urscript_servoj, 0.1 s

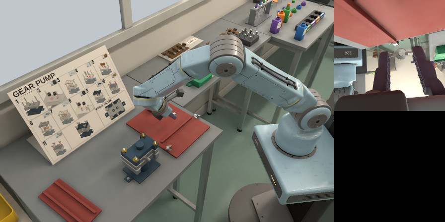R joints -2 49 -20 90 -32 87 -64, 515 -146 74, -56 -24 -80, 45 -89 -5, 30. Torso joints 533. Base. Camera 641 688 884, -9 -73 -68, -99 12 0
servoj([-0.0413, 0.8566, -0.3496, 1.5749, -0.5661, 1.5098, -1.1143])
rq_move(147)
set_torso([0.533])
set_base([0.000, 0.000, 0.0000])

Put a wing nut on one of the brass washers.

servoj([-0.0304, 0.7845, -0.2944, 1.5799, -0.4791, 1.4343, -1.1139])
rq_move(250)
